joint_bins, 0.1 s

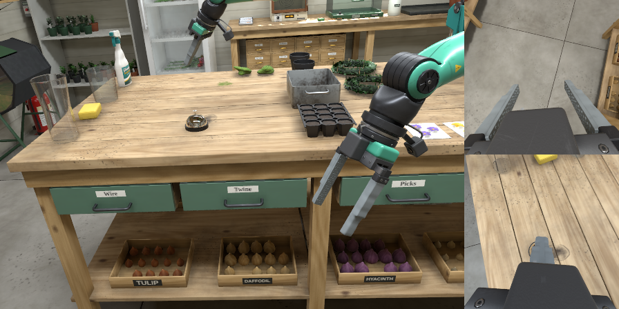R joints 42 30 58 0 -53 0, 407 -569 236, 42 -38 -83, -67 -74 0, 0. L joints 0 -8 85 0 -48 0, 330 200 124, 48 0 -88, 0 -100 0, 80. Torso joints 592. Base. Camera 619 634 498, -24 -86 -45, -95 30 -7

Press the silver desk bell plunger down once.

128 128 126 128 130 128 0 128 128 126 128 130 128 255 126 128 128 128
